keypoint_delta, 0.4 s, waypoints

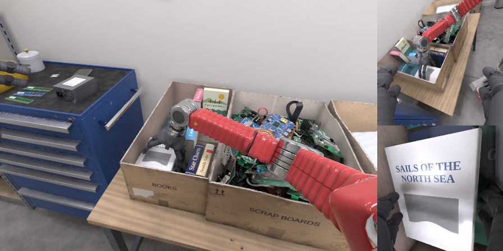R -97 568 551, -36 93 10, 89 38 -25, 126, tips 19 -71 147, 18 71 146, -18 72 146, -18 -72 147. L -318 185 305, 77 57 30, 14 30 -94, 126, tips 18 74 147, 18 -74 147, -18 -74 147, -18 74 147. Camera 688, 0 60 80, 100 0 0

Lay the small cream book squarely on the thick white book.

R485424502519522487523492497t500499500i500500500m500500500r500500500 L500500500
